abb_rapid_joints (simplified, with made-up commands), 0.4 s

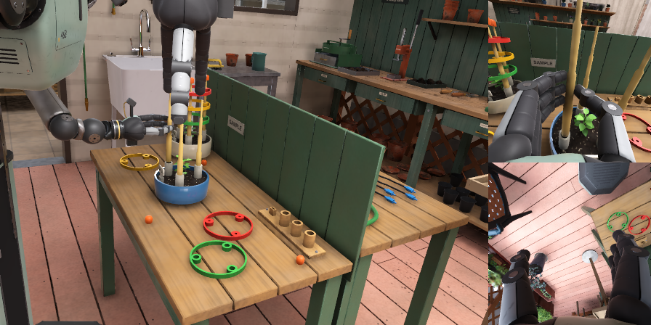R joints 0 133 10 122 -71 41 43, 385 -405 1238, 0 0 -100, 0 100 0, 126, tips 0 -75 145, 23 74 147, 0 74 147, -23 74 147. L joints -47 30 -33 121 70 14 109, 315 342 952, 91 40 -1, 40 -91 1, 9, tips 0 14 144, 23 -12 146, 0 -12 146, -23 -13 146. Torso joints 823. Base. Camera 404 -933 1363, 12 92 -38, 99 -10 10
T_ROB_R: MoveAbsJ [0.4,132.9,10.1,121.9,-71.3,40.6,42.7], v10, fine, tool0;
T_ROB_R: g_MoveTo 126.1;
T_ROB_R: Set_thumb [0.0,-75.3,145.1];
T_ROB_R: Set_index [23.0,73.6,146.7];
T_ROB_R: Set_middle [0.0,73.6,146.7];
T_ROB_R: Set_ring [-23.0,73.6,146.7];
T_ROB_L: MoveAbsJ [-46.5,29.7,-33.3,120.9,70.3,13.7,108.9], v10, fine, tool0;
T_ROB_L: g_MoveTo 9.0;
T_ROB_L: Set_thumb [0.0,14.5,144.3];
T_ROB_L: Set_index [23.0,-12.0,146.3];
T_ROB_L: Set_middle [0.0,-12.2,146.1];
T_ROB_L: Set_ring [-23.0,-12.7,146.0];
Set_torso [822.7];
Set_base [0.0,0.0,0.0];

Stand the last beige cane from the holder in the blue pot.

T_ROB_L: MoveAbsJ [-45.9,29.0,-33.1,118.6,70.0,14.2,110.3], v30, fine, tool0;
T_ROB_L: g_MoveTo 0.0;
T_ROB_L: Set_thumb [0.0,3.4,140.1];
T_ROB_L: Set_index [23.0,-5.9,144.2];
T_ROB_L: Set_middle [0.0,-5.9,143.8];
T_ROB_L: Set_ring [-23.0,-6.8,144.0];
Set_base [-0.1,0.0,0.0];
